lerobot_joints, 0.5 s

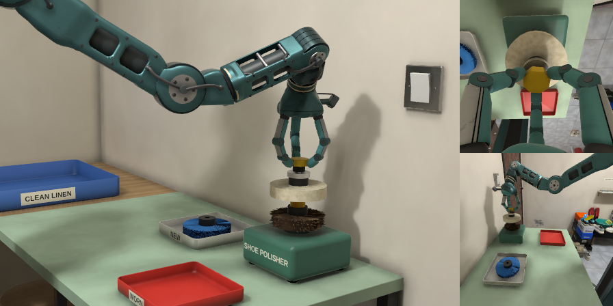R joints -8 51 63 40 -101 114, 620 144 234, 0 0 -100, -6 -100 0, 35, tips 0 -26 151, 23 13 151, -21 12 151. Torso joints 746. Base. Camera 305 -1165 479, 13 98 -17, 99 -13 1
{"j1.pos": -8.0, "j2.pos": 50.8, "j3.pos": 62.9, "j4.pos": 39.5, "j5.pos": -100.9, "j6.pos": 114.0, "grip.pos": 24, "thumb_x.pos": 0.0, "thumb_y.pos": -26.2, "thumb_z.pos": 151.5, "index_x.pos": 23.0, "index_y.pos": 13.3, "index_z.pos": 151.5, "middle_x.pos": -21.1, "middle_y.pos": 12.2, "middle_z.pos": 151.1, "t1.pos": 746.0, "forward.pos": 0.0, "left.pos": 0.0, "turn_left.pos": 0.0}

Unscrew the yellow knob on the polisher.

{"j1.pos": -8.1, "j2.pos": 58.3, "j3.pos": 47.0, "j4.pos": 41.8, "j5.pos": -109.7, "j6.pos": 90.3, "grip.pos": 25, "thumb_x.pos": 0.0, "thumb_y.pos": -28.4, "thumb_z.pos": 151.5, "index_x.pos": 24.0, "index_y.pos": 13.3, "index_z.pos": 151.5, "middle_x.pos": -22.2, "middle_y.pos": 12.2, "middle_z.pos": 151.1, "t1.pos": 746.0, "forward.pos": 0.0, "left.pos": 0.0, "turn_left.pos": 0.0}
